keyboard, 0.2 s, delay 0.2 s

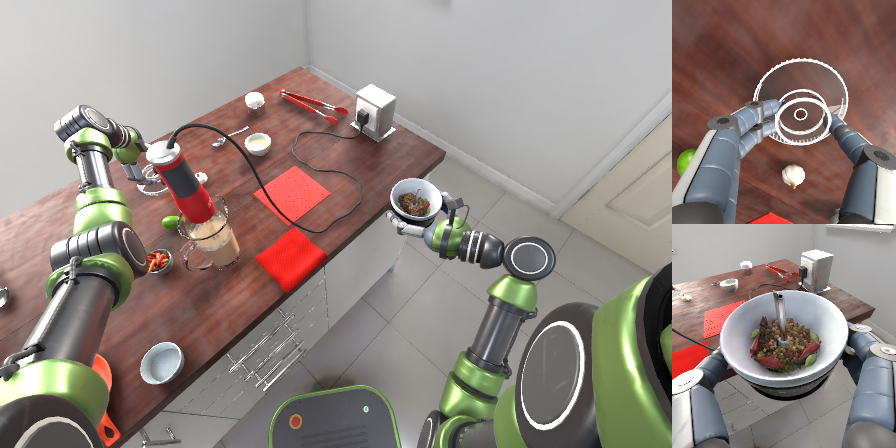R 173 539 404, -36 35 86, 92 0 39, 99, tips 0 -58 145, 12 59 147, -12 58 147. L -531 657 602, 0 100 -1, 9 1 100, 47, tips 0 53 145, 12 -12 148, -12 -11 145. Base. Head -9 56. Camera 696, 0 83 56, 100 0 0

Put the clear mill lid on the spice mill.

R> x15 L> f1 s1 x15 thumb 0 15 2 index 0 -11 6 middle 0 -7 4
